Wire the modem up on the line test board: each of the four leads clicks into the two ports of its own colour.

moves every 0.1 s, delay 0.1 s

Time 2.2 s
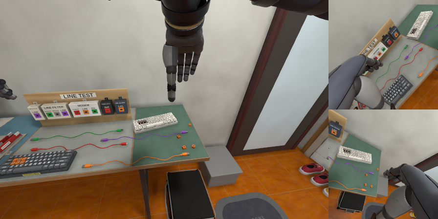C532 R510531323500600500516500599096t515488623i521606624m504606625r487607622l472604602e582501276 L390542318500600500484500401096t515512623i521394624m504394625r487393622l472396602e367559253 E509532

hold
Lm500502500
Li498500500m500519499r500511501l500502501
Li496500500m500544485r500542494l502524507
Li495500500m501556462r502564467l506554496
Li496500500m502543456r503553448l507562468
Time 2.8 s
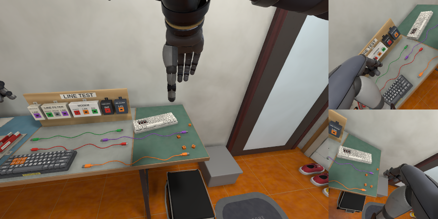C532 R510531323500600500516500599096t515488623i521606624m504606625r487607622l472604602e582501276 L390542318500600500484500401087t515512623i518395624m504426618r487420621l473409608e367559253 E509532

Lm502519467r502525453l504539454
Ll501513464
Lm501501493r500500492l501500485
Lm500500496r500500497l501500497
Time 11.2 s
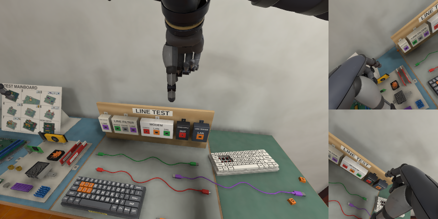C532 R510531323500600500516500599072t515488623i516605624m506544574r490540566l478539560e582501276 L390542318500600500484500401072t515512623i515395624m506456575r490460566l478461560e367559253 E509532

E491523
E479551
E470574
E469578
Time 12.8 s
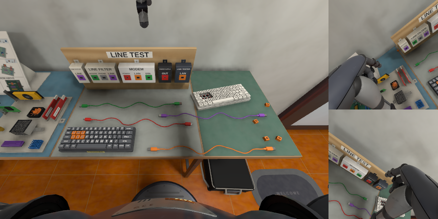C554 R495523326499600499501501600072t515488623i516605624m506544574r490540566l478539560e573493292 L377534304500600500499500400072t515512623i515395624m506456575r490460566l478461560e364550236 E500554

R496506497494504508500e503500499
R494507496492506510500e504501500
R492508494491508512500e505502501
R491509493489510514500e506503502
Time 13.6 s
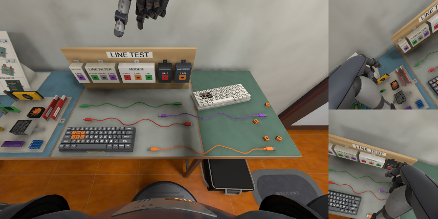C554 R486529320461589477519532593072t515488623i516605624m506544574r490540566l478539560e578495292 L377534304500600500499500400072t515512623i515395624m506456575r490460566l478461560e364550236 E500554

R480503485475519521500e507505502
R478499483472522522500e507505502
R475495482467523522500e506505502
R472491481462525523500e504504502
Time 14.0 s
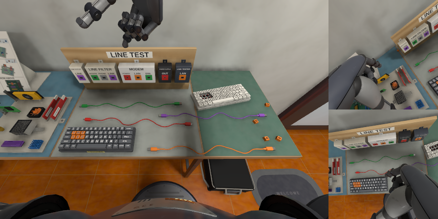C554 R476529313428560465527571566072t515488623i516605624m506544574r490540566l478539560e581497293 L377534304500600500499500400072t515512623i515395624m506456575r490460566l478461560e364550236 E500554

R470485483459526522500e503504503
R471481486456526521500e501504503
R471479490452527520500e500504503
R473479496449528518500e498504504
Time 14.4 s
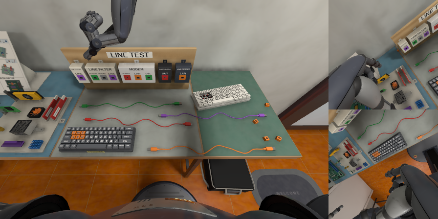C554 R462521306403511478511599502072t515488623i516605624m506544574r490540566l478539560e582498294 L377534304500600500499500400072t515512623i515395624m506456575r490460566l478461560e364550236 E500554

R476480503448528516500e496503504
R479484511446528514500e495503504
R484491519444529512500e495503504
R488500525442531511500e495503504
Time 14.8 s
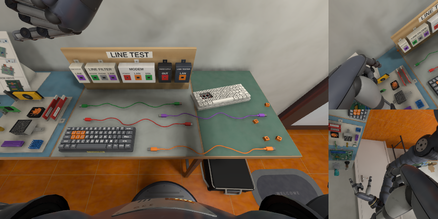C554 R451512309404487525473569433072t515488623i516605624m506544574r490540566l478539560e580499295 L377533304500600500499500400072t515512623i515395624m506456575r490460566l478461560e364550236 E500554

R493510530442532510500
R499520533444533508500
R505529534447534506500
R510537532451536505500
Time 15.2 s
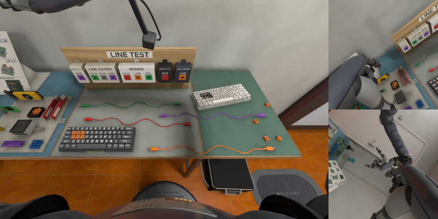C554 R449517324429518568430495428072t515488623i516605624m506544574r490540566l478539560e577500297 L377533304500600500499500400072t515512623i515395624m506456575r490460566l478461560e364550236 E500554

R516543529456537503500
R522547526462537501500
R527547521468537499500
R532546517474537496500
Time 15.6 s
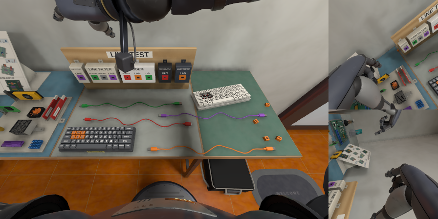C554 R457537338467565569408460493072t515488623i516605624m506544574r490540566l478539560e574500298 L377533304500600500499500400072t515512623i515395624m506456575r490460566l478461560e364550236 E500554

R535542513479536494500
R538537509484534493500e486493497
R540533505488533492500
R541528501490531491500
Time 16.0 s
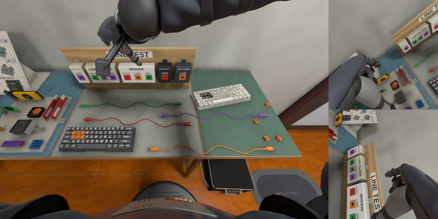C554 R474557343505587550420474554072t515488623i516605624m506544574r490540566l478539560e569499298 L377534304500600500499500400072t515512623i515395624m506456575r490460566l478461560e364550236 E500554

R541523498492529490500
R539517496495527489500
R537513493497525489500
R534509491498522490500
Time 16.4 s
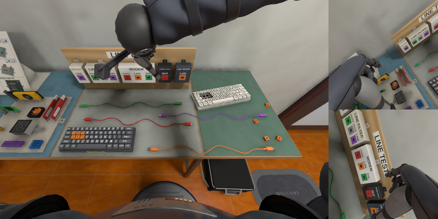C554 R493568341536589529450492586072t515488623i516605624m506544574r490540566l478539560e564497297 L377534304500600500499500400072t515512623i515395624m506456575r490460566l478461560e364550236 E500554

R530506491499520490500
R527504491500518491500
R523502492500515492500
R519500492500512493500e495501500
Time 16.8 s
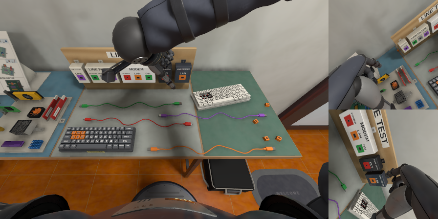C554 R508572336554583512479499598072t515488623i516605624m506544574r490540566l478539560e559496296 L377534304500600500499500400072t515512623i515395624m506456575r490460566l478461560e364550236 E500554

R516499493500510494500e497501501
R513499494500508495500e496500500
R508499496501505496500e496500500
R504500498500503498500e498500500
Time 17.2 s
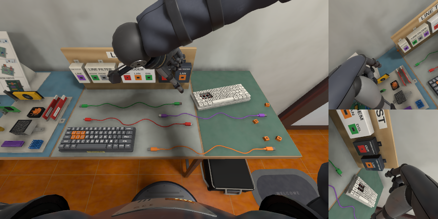C554 R516571333563578503495500600072t515488623i516605624m506544574r490540566l478539560e558496296 L377534304500600500499500400072t515512623i515395624m506456575r490460566l478461560e364550236 E500554

R502500499
hold
hold
hold
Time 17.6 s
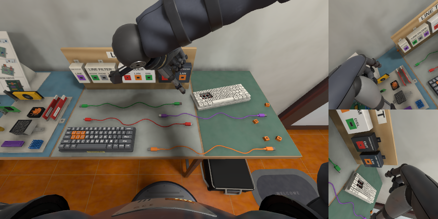C554 R517571332564577501498500600072t515488623i516605624m506544574r490540566l478539560e557495296 L377534304500600500499500400072t515512623i515395624m506456575r490460566l478461560e364550236 E500554

R500504503t500503501i500497501 L504507506500500502500t500497501i500508502
R500509506t500511501i499489501 L509516514500500504500t500489501i500517501
R500514510t500511501i499489501 L513526523500500505500t500489501i500516501
R500517513t500513500i500487500 L516532529500500507500t500487501i500511500
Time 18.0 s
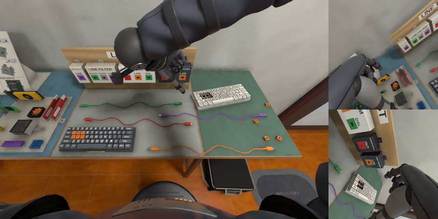C554 R517574334564577501498500600062t515494625i515598625m506544574r490540566l478539560e557497297 L380538308496600500499500400059t515506625i515407626m506456575r490460566l478461560e364551237 E500554

R500519514t500511500i500488500 L518535530500499508500t500489500i500512500
R500520513t500513500i500487500 L518536529500499508500t500488500i500513500
R500520512501500500500t500515500i500487500e498517512 L518537528500500509500t500489500i500512500
R500521512t500513500i500488500e501522515 L517537528501500509500t500489500i500512500
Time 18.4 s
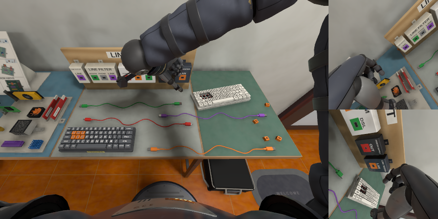C554 R517582340564577501498500600039t515509624i515583625m506544574r490540566l478539560e555502301 L387554321483599499500499400037t515492625i515422625m506456575r490460566l478461560e364550237 E500554

R500521512t500510500i500488500e501522513 L517538527501500509500t500490500i500507500
R501521511t500509500i500490500e501522512 L517539527500500510500t500491500i500505500
R500522511t500508500i500495500e502525513 L516540526500499510500t500490500i500504500
R500523510t500499500i500499500l501500499e500523511 L515541524501499510500t500496499i500508499m500500499r500500499l500500499
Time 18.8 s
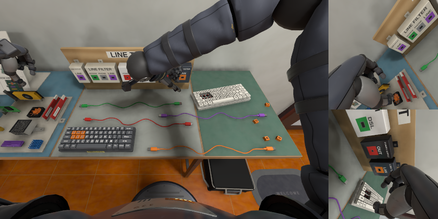C554 R517591345564577501498500600019t515522624i515569625m506544574r490540566l478539560e555512307 L394571333469595499501499400021t515480625i516431626m506456575r490460566l478461560e365543242 E500554

R501523510t501513497i502484496m500500499r500501498l501500498e498519508 L514543523501500511500t502477493i504526491m500500497r500500497l501500498
R500523509t500502500i500498500m500500501r500501500l500500499e499522509 L513544521501500511500t500496499i500504499m500501500r500499500l501500499
R500524508t501517496i502485496m500500499r500500499l500500499e501526510 L513544519500499512500t502480494i502515494m500500498r500499499l501500498
R501526507t500497501i499507502m500500501r500500501l500500501e500525508 L512546518500499513500t499508503i497485504m500500501r500500501l500500501e523480549
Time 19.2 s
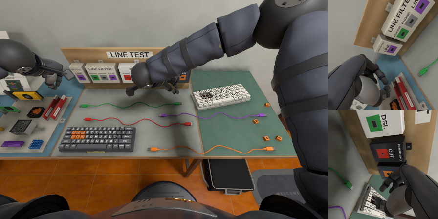C554 R517602349564577501498500600008t516530623i516561624m506544574r490540565l479539559e555522311 L399590343454589499502499400000t516466622i518446622m506457573r490460565l479461559e369533256 E500554

R501527507e500526507 L511548515500500513500i498488503m500500501r500500501e531479553
R500526505t499492502e501528507 L508546512501500513500e537482554
R500522503e500522505 L505538507501500509500e529495541
R500517501e498513502 L503529503500500504500
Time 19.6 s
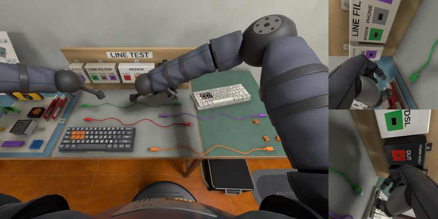C554 R517614352564577501498500600012t515528624i516566625m506544574r490540566l478539560e555534314 L402610349437578498502500400011t515472624i516434625m506457574r490460566l479461560e382524279 E500554

R499511500e499508501 L500520501t500501500
R499507499 L500513500
R500504499 L500506500
hold
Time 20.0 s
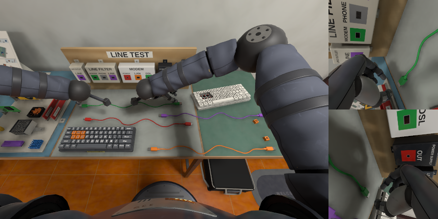C554 R517618352564577501498500600013t515527624i516566626m506544574r490540566l478539560e555538315 L403618350436577498502499400013t515473624i516433625m506457574r490460566l479461560e387527287 E500554

hold
hold
hold
hold
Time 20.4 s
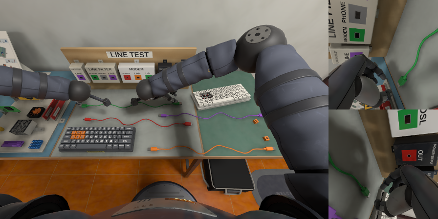C554 R517618352564577502498500600013t515527624i516566626m506544574r490540566l478539560e555538315 L403618350436577498502500400013t515473624i516433625m506457574r490460566l479461560e387527287 E500554

R503506502500499499500e504508501 L501506501
R505513503e508517502 L501513501501500500500
R504519502500499500500e506519502 L500518501e505508509
R503520501 L500519501e510503513
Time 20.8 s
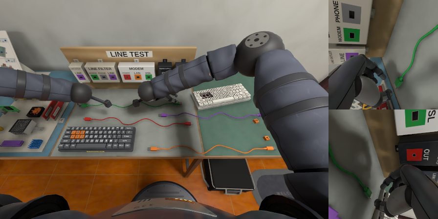C554 R518622353565576502497500600013t515527624i516566626m506544574r490540566l478539560e556542316 L403622350436577499502500400013t515473624i516433625m506457574r490460566l479461560e388529288 E500554

R502518500e501515501 L500518500e513499514
R500514500t500505500i500496500e501515501 L500514500t500497500i500503500e515497513
R500509500i500495500e501510500 L500509500t500496500i500504500e511496509
R500505500t500505500i500495500 L501505500t500496500i500504500e508497506
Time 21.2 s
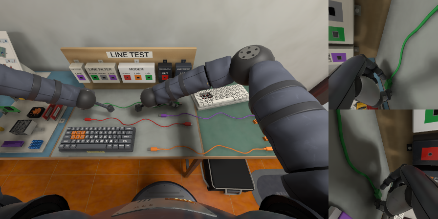C554 R519629353565576503496500600011t515529624i516565626m506544574r490540566l478539560e557549316 L403629350436577499502500400011t515472624i516434625m506457574r490460566l479461560e393529293 E500554

Rt500505500i500494500 Lt500496500i500505500e505498504
R500502499i500494500 Li500505500
Rt500505500i501493500 Lt501496500i501506500
R500501500t500501500i501492499 Lt500496500i501507499
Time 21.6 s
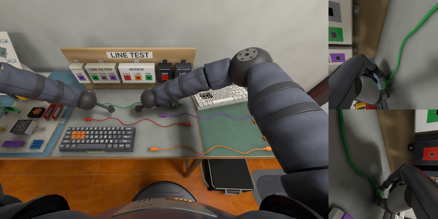C554 R518630354565576503496499600004t515533625i515561626m506544574r490540566l478539560e556551317 L403630351436577499502501400006t515468624i515437626m506457574r490460566l479461560e395529295 E500554

Rt501506498i502492497m500500499r500500499l500500499 Lt500496500i501508499
Rt501512496i502486495m500500497r500500497l501500497 Lt500496500i501509499
Rt502518493i503482492 Lt501498499i501506498
Rt502516494i503482493m500500497r500500497 Lt501492497i502511496m500500498r500500498l500500498
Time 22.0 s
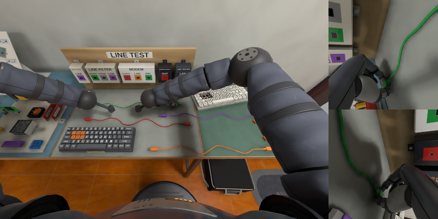C554 R518630354565576503496499600002t515535624i516559626m506544573r490540564l479539558e556550316 L403630351436577500502501400003t515466625i515440627m506457574r490460566l479461560e395529295 E500554

R500500499t502516495i503481493m500500497r500500497l501501497 L499501498t502485494i503517493m500500497r500500497l501500497
R500494499m500500497 L499496498t501483494i503519493
R500486499m500500497r500500497 L500489499t501485495i503518493m500500497r500500497l501499497
R500475500t501512496i502487495m500500497r500500497l500500498 L500479500t501490497i502512496m500500497r500500497
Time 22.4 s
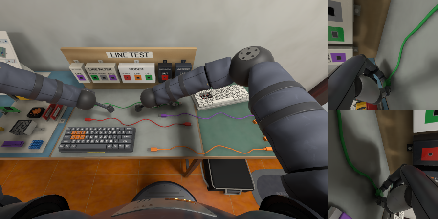C554 R518628353565576503496500600002t515534624i516558626m506544569r490540561l479540555e557550316 L403629350436577499502501400001t515465624i516441626m506456572r490460563l479461557e395528294 E500554

R500465500t501508498i501492498m500500497l500500498 L500472500t501494498i501508497m500500497l501500498
R498456499500498500500m500500497r500501497l500500498e509470497 L501465499500502500500m500500497r500500497l500500498
R497451498500496500500i501492497m500500497l500501499e508467496 L502460499500505500500t501493498i501508498m500500497l500500498
R496452496500490500500l500501499e513466494 L502460498500510500500t501492498m500500497r500499497
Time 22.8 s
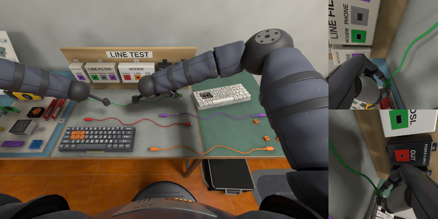C554 R518612353564576504494499600002t515534625i516558626m506544566r490541558l479540553e560540316 L403615350436577501500501400002t515466624i516442625m506456568r490460560l479460554e393520289 E500554

R495456496499484500500 L502464498500516500500
R495461496499482500500r500502499 L502469497500519500500m500500497l500499499
R493464496500482500500 L502471497500519500500
R492468495500482500500 L503473498500519499500m500499498r500499499l500499499
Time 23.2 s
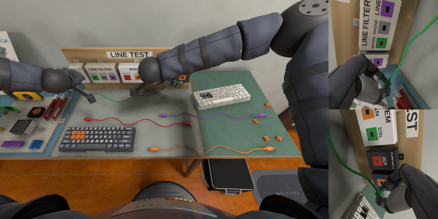C554 R515593352561577519471500596003t515534625i516558626m506544564r490542557l478541552e567527313 L404600350438577516476501403002t515466624i516441626m506456565r490459558l478460553e386512275 E500554

R491472495500482501500 L503476499499519499500l500499499
R490476496500482501500e516484491 L504479498499519500500t501491498r500499499e494490472
R489479496500482500500 L504482499500519500500t501492498e498489475
R489483495500482500500 L504485499500518499500e500489479
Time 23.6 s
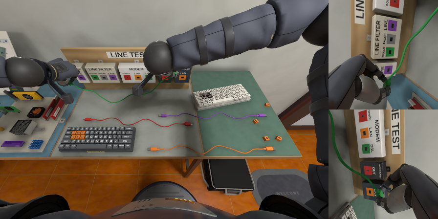C554 R511581351554577535446500584003t515534625i516558626m506544564r490543557l478541552e575519309 L406590350445577533448500414002t515466624i516441626m507455564r490458557l478459552e381508260 E500554

R488487496500482501500 L504488499500518499500e503488483
R487492497500482501500 L505491499500519500500e505487488
R487496496500481500500 L505494500500519500500e507487493
R487499497500481501500 L506497501500519499500
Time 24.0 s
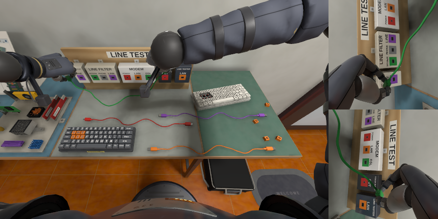C554 R505576349542577549424499565003t515534625i516558626m506544564r490543557l478541552e580517306 L408585350457577547426500433002t515466624i516441626m507455564r490458557l478458552e382503252 E500554

R486502498500482501500 L506500501500519499500
R486506499500482500500 L506502501500519500500
R487509500500482500500 L506505501500519500500
R488512501499482501500 L506508502500519499500
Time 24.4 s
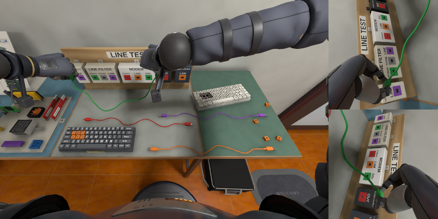C554 R498577349526577559409499542003t515534625i516558626m506544564r490543557l478541552e585519306 L411585351473577558410501457002t515466624i516441626m507455564r490458557l478458552e385499253 E500554

R488515502499482501500t502511497i502490497l500501500e507512502 L506509503500519499500
R488517503500482501500t502510497i502491498e506511502 L506511504499519500500
R489519504500482501500i501492498m500501499e503513503 L506513505500518500500
R489523507500483501500t501509497e501514504 L507516506500517499500
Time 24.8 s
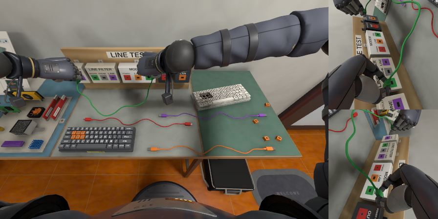C554 R492584350508577563401499515002t515534624i516559626m506544564r490543557l478542552e588524307 L415590352491578562401501485002t515466624i516441626m507455564r490458557l478458552e385501259 E500554

R489527510500486501500t501510497i501489496 L507518508500514499500
R489529513500492500500t501508498i502491497 L506520511500508500500
R491528515 L506520513
R494522515 L505516512
